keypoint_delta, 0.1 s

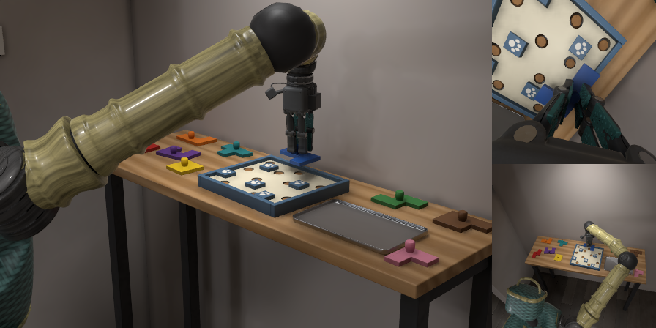R 124 504 1691, 1 100 1, 50 -1 86, 15. Base. Camera 597, 0 31 95, 100 1 0

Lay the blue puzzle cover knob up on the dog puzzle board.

R499516501503501503498501495 B500500500
